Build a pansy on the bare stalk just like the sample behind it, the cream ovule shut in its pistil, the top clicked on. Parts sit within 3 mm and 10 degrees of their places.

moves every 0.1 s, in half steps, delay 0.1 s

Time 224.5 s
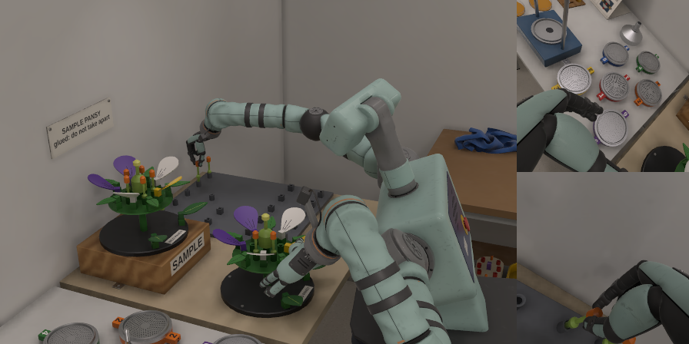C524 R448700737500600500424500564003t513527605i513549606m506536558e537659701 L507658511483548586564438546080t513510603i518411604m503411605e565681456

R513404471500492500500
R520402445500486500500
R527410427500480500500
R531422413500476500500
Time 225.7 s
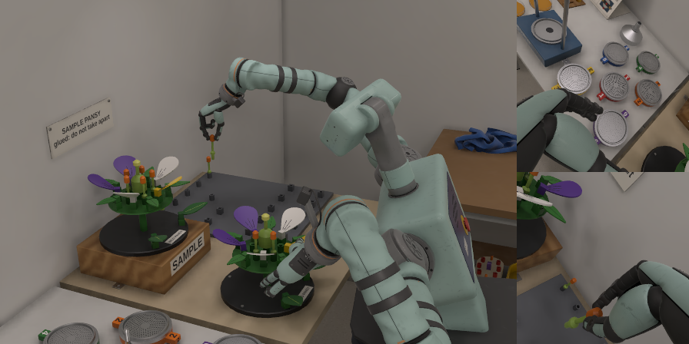C524 R466662679499600501401499515003t513527605i514549606m506536558e555640705 L507658511483548586564438546080t513510603i518411604m503411605e565681456

R538484384497468497500e492482487
R538488384499468497500e487480483
R540492385498468499500
R540494383498468499500
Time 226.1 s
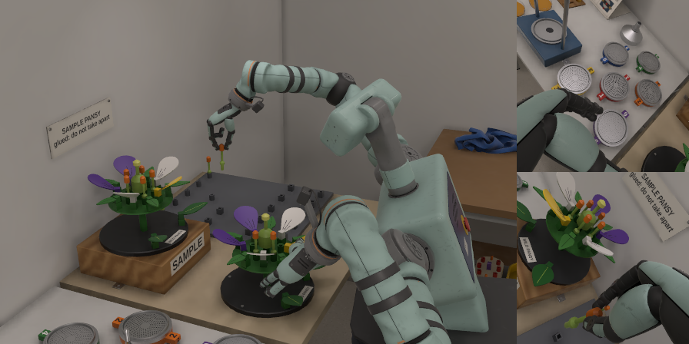C524 R474660653500600501400500491003t513527605i514549606m506536558e553636701 L507658511483548586564438546080t513510603i518411604m503411605e565681456

R540498385498468499500
R538502384498468499500
R538506384498468499500
R540512385498468499500
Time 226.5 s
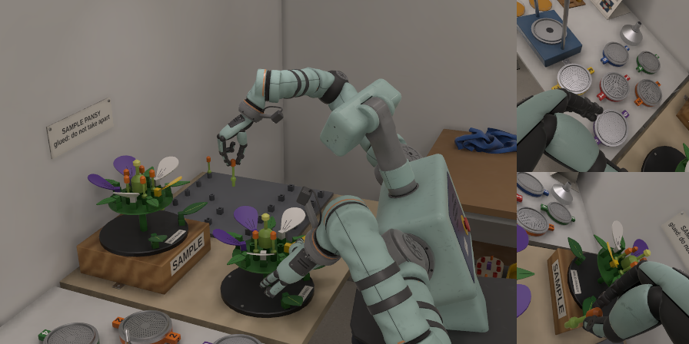C524 R482660628500600501405500467003t513527605i514549606m506536558e546633695 L507658511483548586564438546080t513510603i518411604m503411605e565681456

R539518386498468499500
R538526390498470499500
R533546403498474499500e456504458
R528560423496478499500
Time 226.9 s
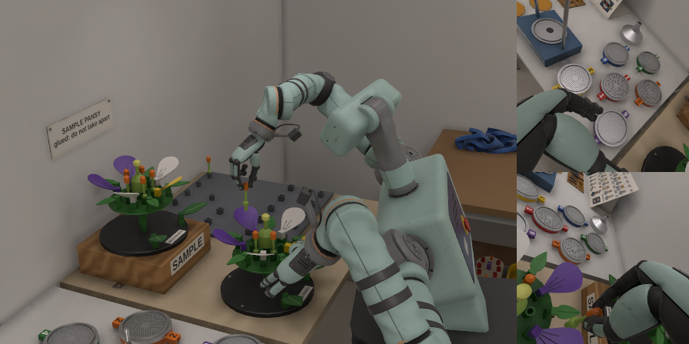C524 R490667604500600501415500448003t513527605i514549606m506536558e536632685 L507658511483548586564438546080t513510603i518411604m503411605e565681456

R518562456496486499500
R507552486
R504530499
hold
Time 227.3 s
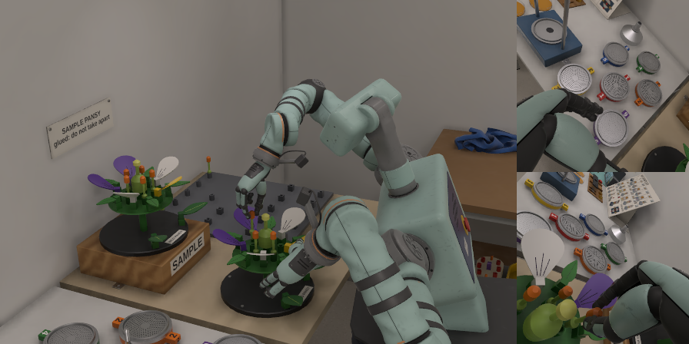C524 R492678598500600500418500443003t513527605i514549606m506536558e532636683 L506658511483548586564438546080t513510603i518411604m503411605e565681456

hold
hold
hold
hold
R501498503
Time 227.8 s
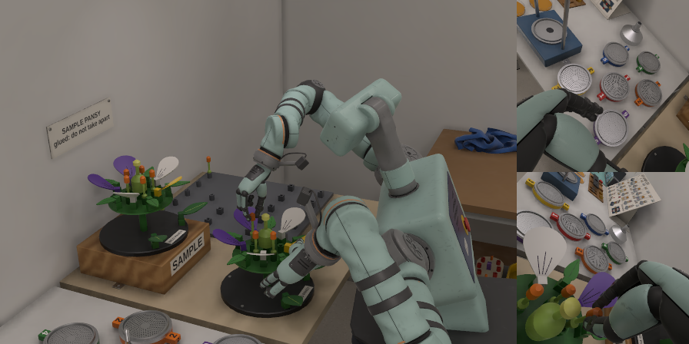C524 R492678598500600500418500443003t513527605i514549606m506536558e532636684 L507658511483548586564438546080t513510603i518411604m503411605e565681456

R501498504
hold
hold
hold
R503502499503500499500
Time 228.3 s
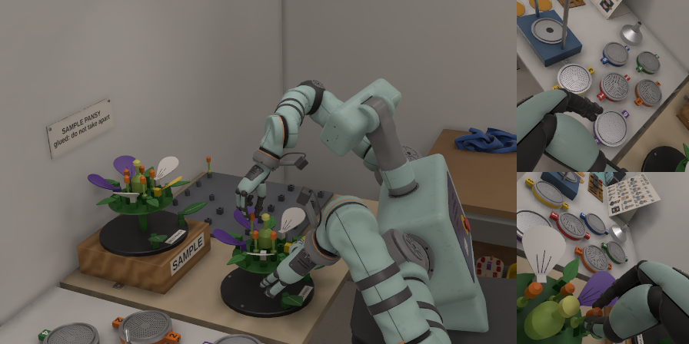C524 R491679599500600500418500443003t513527605i514549606m506536558e532636684 L507658511483548586564438546080t513510603i518411604m503411605e565681456

R503510499505500498500
R502514501
R501516503
R502518501
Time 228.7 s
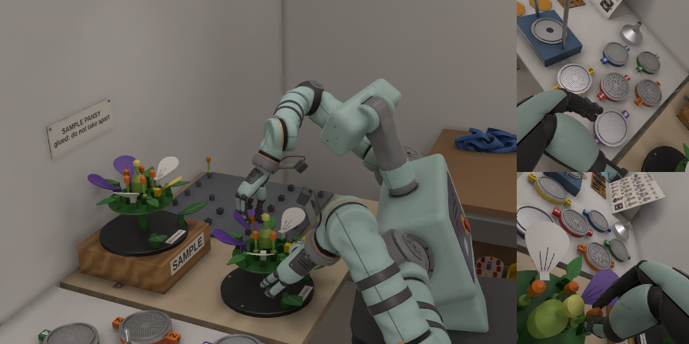C524 R491681598502600502418502443003t513527605i514549606m506536558e530637683 L507658511483548586564438546080t513510603i518411604m503411605e565681456

R504518501
R504510501
hold
hold
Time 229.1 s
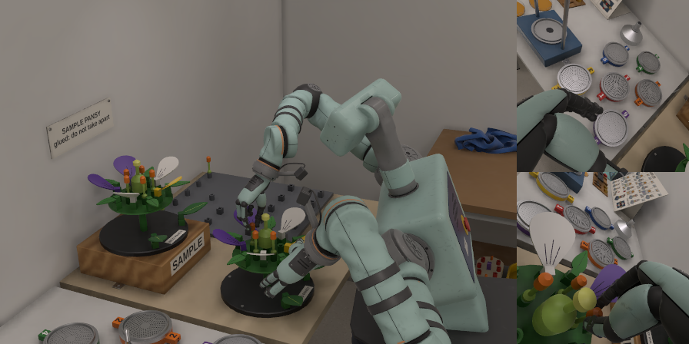C524 R491685598502600502418502443003t513527605i514549606m506536558e530638683 L507658511483548586564438546080t513510603i518411604m503411605e565681456

Rt501503499i500497499
Rt500501500i500499500
Rt500499500i500501500
Rt500499500i500501500
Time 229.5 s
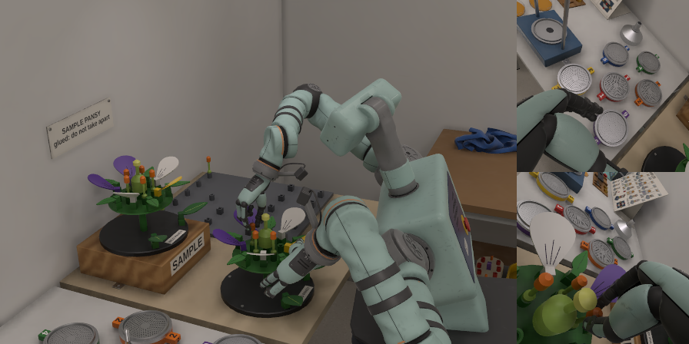C524 R491685598502600502418502443004t513527605i513550606m506536558e530638683 L507658511483548586564438546080t513510603i518411604m503411605e565681456

Rt500498500i500502500
Rt500497500i500503500
Rt500495500i500506500m500500501
Ri500506500m500500502
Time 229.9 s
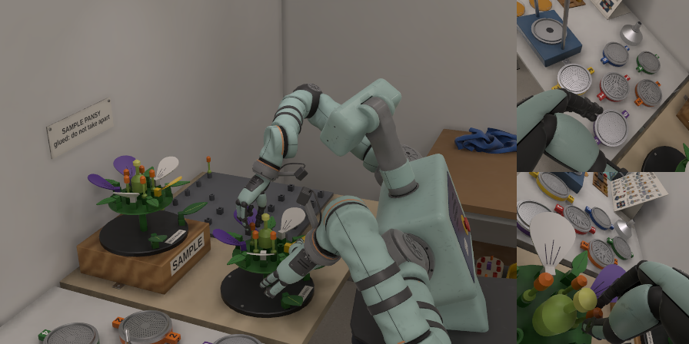C524 R491685598502600502418502443008t513524605i513553606m506536558e530638683 L507658511483548586564438546080t513510603i518411604m503411605e565681456

hold
Ri499502500m500500502
Rm499500502
hold
Rm500500502
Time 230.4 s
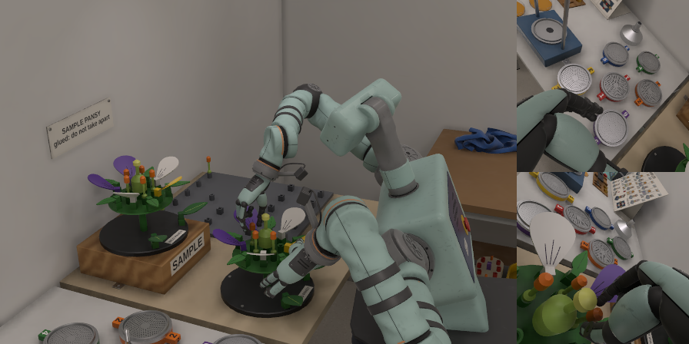C524 R491685598502600502418502443014t513521605i513558606m505536562e530638683 L507658511483548586564438546080t513510603i518411604m503411605e565681456

hold
R501494503
R501476503
R502458507
R502450535500508500500
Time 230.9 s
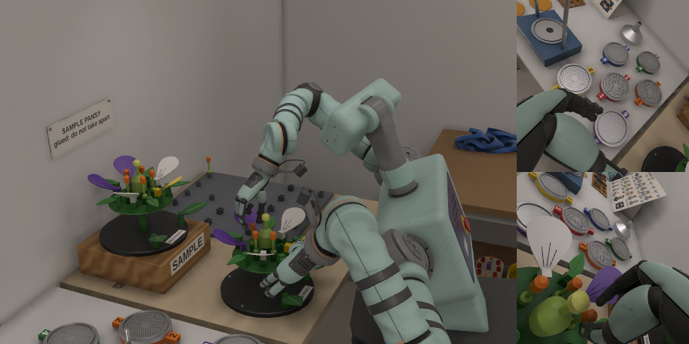C524 R491680599502600502418502443014t513521605i513558606m506536563e531636683 L507658511483548586564438546080t513510603i518411604m503411605e565681456

R499450568500516500500
R493462595500522500500
R488478610500526500500
R482488615500528500500
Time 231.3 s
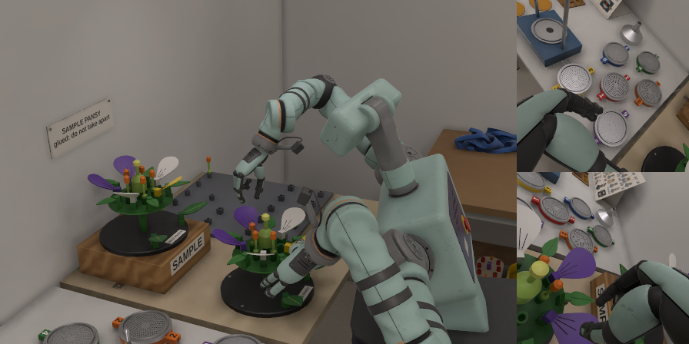C524 R489672618502600501410502456014t513521605i513558606m506536563e543636694 L507658511483548586564438546080t513510603i518411604m503411605e565681456

R476492615502528501500
R466496611502530501500
R459500608500530500500
R452504604502530501500
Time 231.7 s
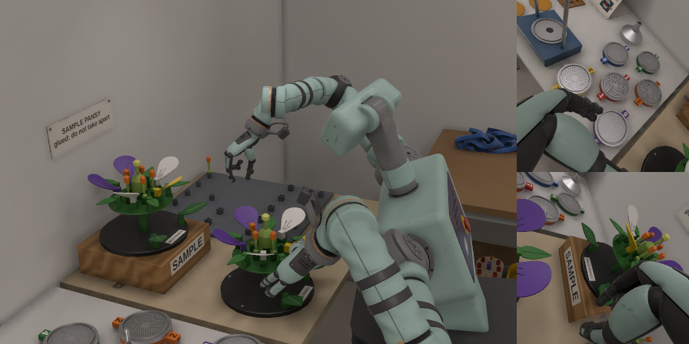C524 R482672643502600500403502477014t513521605i513558606m506536563e553640703 L507658511483548586564438546080t513510603i518411604m503411605e565681456

R444504601501532503500
R436508596501532503500
R428512589502532501500e477508492
R420516580502530501500
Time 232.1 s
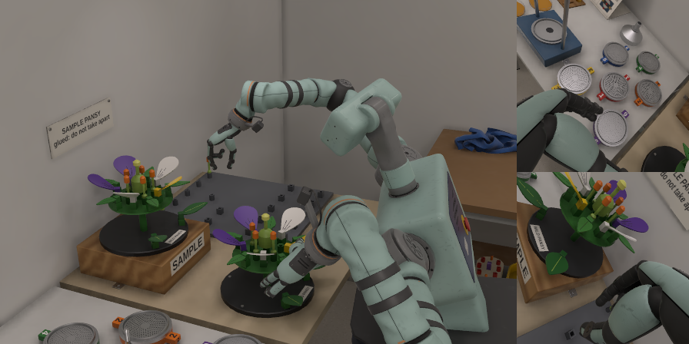C524 R468674664502600500400502501014t513521605i513558606m506536563e552643704 L507658511483548586564438546080t513510603i518411604m503411605e565681456

R416518574501530503500
R410524567501530503500
R407530562503528503500
R406538553503528503500
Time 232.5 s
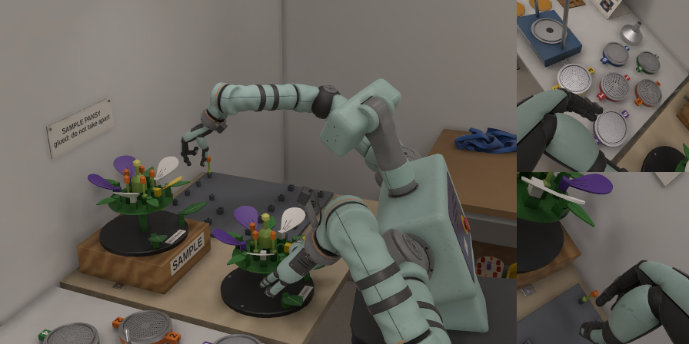C524 R448680680502600500403502523014t513521605i513558606m506536563e540646698 L507658511483548586564438546080t513510603i518411604m503411605e565681456

R406544547501526504500
R414554537502522505500
R426564528503518503500
R452562516501512503500
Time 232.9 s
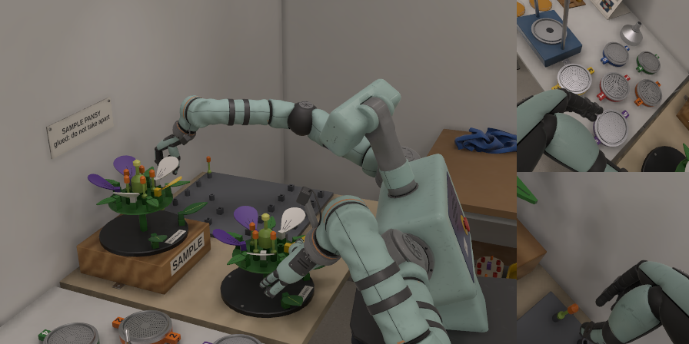C524 R429692689501600499408501539014t513521605i513558606m506536563e524655685 L507658511483548586564438546080t513510603i518411604m503411605e565681456

R478550507503506503500
R493526502
hold
R503498499500502500500
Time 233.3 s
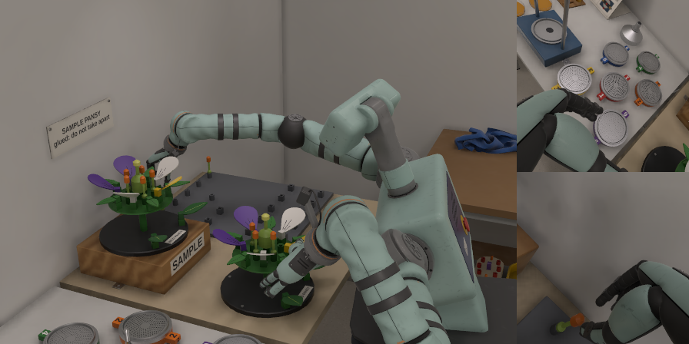C524 R425699690500600500409500542014t513521605i513558606m506536563e521659683 L507658511483548586564438546080t513510603i518411604m503411605e565681456

hold
hold
R504498499
hold
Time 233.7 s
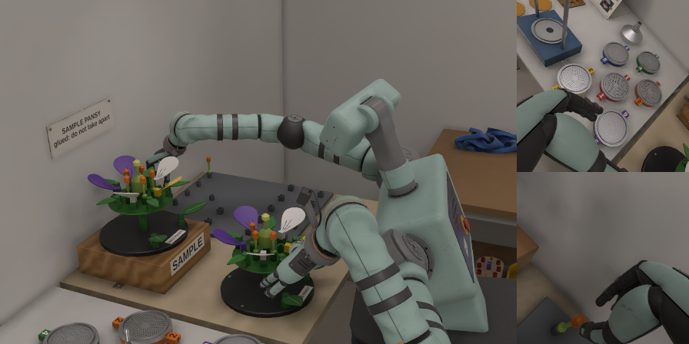C524 R425699690500600500410500543014t513521605i513558606m506536563e521659682 L507658511483548586564438546080t513510603i518411604m503411605e565681456

R504506499
R506524500499498502500e499506504
R506534500
R504530499
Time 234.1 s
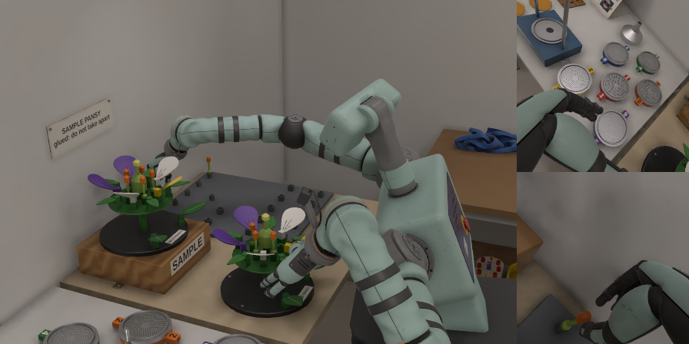C524 R425705689500600500409500542014t513521605i513558606m506536563e522660684 L507658511483548586564438546080t513510603i518411604m503411605e565681456

R504520501
R504508499
hold
hold
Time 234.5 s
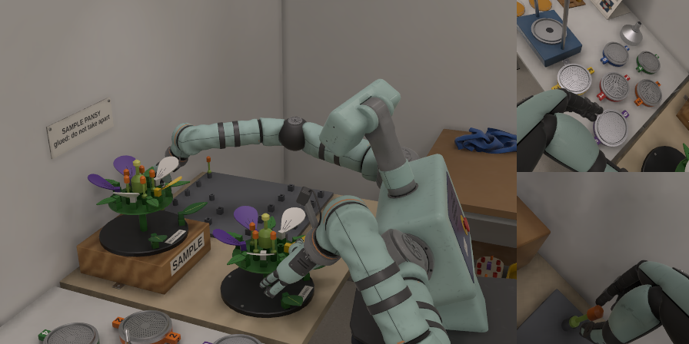C524 R425707689500600500409500542014t513521605i513558606m506536563e522662684 L507658511483548586564438546080t513510603i518411604m503411605e565681456

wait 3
R504496499
hold
R504496499
hold
hold
Rt500504500i500496500
Rt500506500i501493500
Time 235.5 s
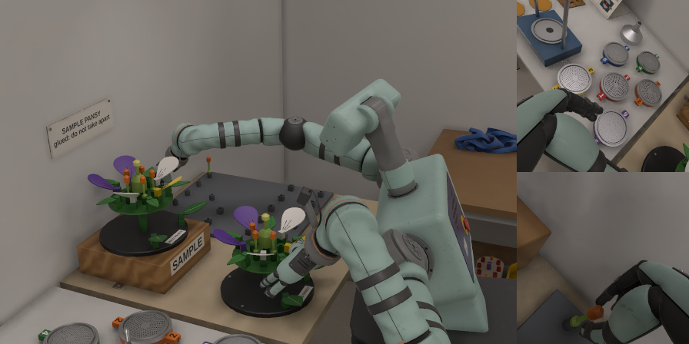C524 R426707689500600500409500542013t513521605i512557606m506536563e522661684 L507658511483548586564438546080t513510603i518411604m503411605e565681456

hold
Rt500505500i501493500
Rt500505500i501494500
Rt500505500i500496500
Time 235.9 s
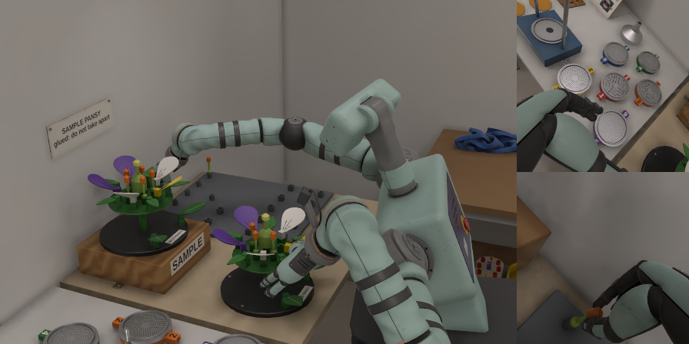C524 R426707689500600500409500542004t513527605i514550606m506536563e522661684 L507658511483548586564438546080t513510603i518411604m503411605e565681456

Rt500504499i500495498m500500499
Rt500504498i500494497m500500498
R504496501m500500497
R504484501m500500497
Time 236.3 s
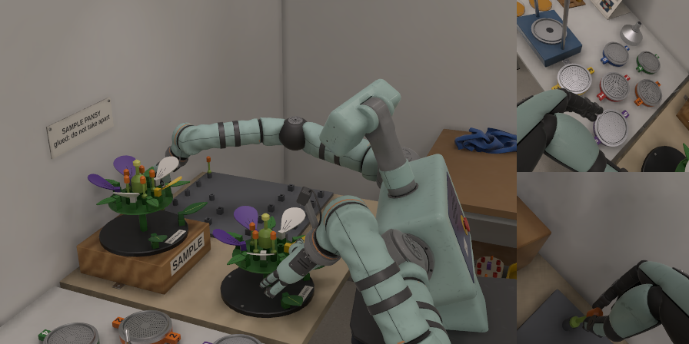C524 R426707689500600500409500542003t513527605i513549605m506536561e522661684 L506658511483548586564438546080t513510603i518411604m503411605e565681456

R504466499i501496499
R507444498
R508428495500496500500m500500498
R519410482500490500500
